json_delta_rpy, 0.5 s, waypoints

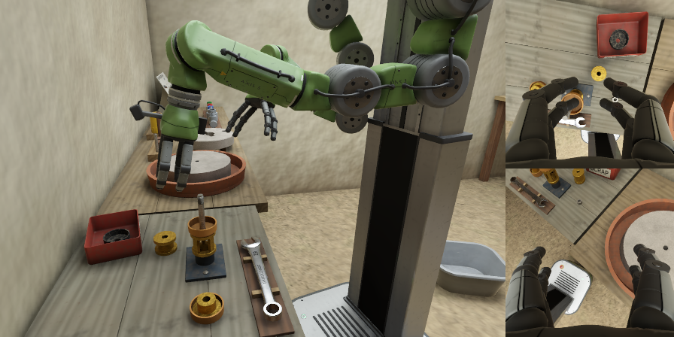R 329 -192 185, 46 34 -82, 50 -86 -9, 126, tips 18 -74 147, 18 74 147, -18 74 147, -18 -74 147. L 607 74 180, 26 -2 -97, -10 -100 0, 36, tips 18 28 145, 18 -25 145, -18 -25 145, -18 25 145. Base. Camera 670 680 425, -35 -87 -36, -93 37 -1

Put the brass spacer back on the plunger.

{"right": {"position": {"x": -0.3, "y": -0.1, "z": 0.0}, "rotation": {"roll": 0.1, "pitch": -0.1, "yaw": 0.0}}, "left": {"position": {"x": 20.5, "y": -31.4, "z": -115.2}, "rotation": {"roll": 1.4, "pitch": 15.0, "yaw": -10.0}, "grip": 0.41, "thumb": {"thumb_x": 0.0, "thumb_y": 6.6, "thumb_z": 2.0}, "index": {"index_x": 0.0, "index_y": -9.2, "index_z": 2.3}, "middle": {"middle_x": 0.0, "middle_y": -9.3, "middle_z": 2.3}, "ring": {"ring_x": 0.0, "ring_y": 9.3, "ring_z": 2.3}}, "base": {"forward": 0.0, "left": 0.1, "turn_left": 0.0}}
